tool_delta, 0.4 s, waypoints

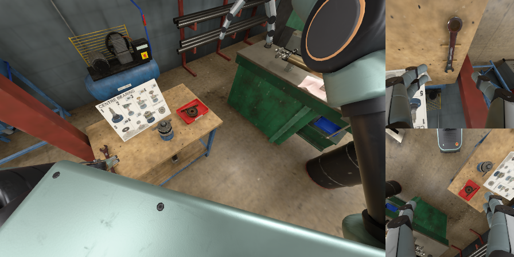R 169 183 473, 0 100 0, -97 0 24, 126, tips 0 -75 146, 12 74 147, -12 74 147. L -485 712 222, -44 81 38, -78 -14 -61, 84, tips 0 51 145, 12 -50 146, -12 -50 147. Base. Camera 857, 0 84 54, 100 0 0

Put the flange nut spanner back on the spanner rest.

R501500500 L498502485497492500501t500500500i500500500m500500500 B500500500
